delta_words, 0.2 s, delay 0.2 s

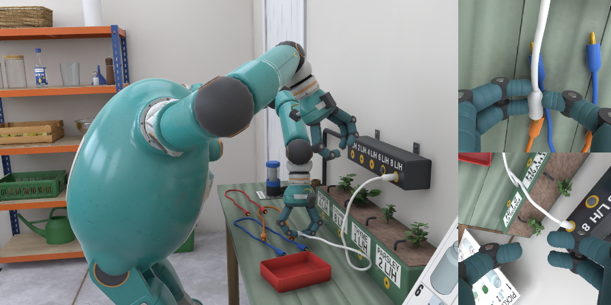R 240 196 914, 50 86 -6, 68 -35 64, 25, tips 0 -21 130, 12 20 130, -12 21 130. L 177 473 1110, -3 98 -19, -97 -7 -22, 6, tips 0 13 128, 12 -10 130, -12 -11 131. Base. Camera 497, -1 20 98, 100 3 0

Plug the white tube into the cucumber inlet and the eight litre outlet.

R right 0 open 1i500500500m500500500 L right 5 up 34 near 1 tipaway 2 cw 23 tipright 5 close 6t500487492i500510494m500513493 B500500500
